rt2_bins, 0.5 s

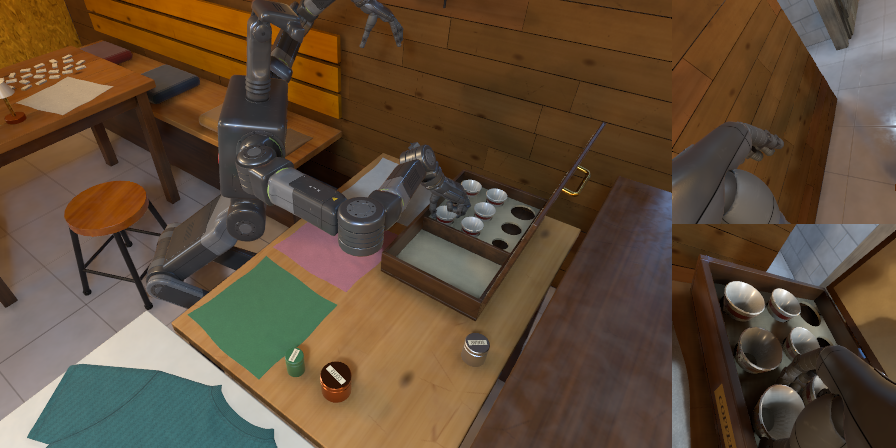R 554 -185 57, 0 0 -100, 100 5 0, 49, tips 15 14 125, 24 78 126, 7 78 126, -10 41 64, -21 40 58. L 420 320 351, 0 0 -100, -100 0 0, 96, tips 15 12 123, 21 -106 124, 4 -106 125, -13 -107 122, -28 -104 102. Base. Camera 210 -1150 899, 2 75 -67, 100 -5 -2

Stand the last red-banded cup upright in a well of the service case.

0 128 128 128 128 128 128 83 128 119 128 128 137 128 128 137 128 128 128 129 128 128 129 128 128 128 128 128 128 0 128 128 128 128 128 128 128 128 128 128 128 128 128 128 128 128 128 128
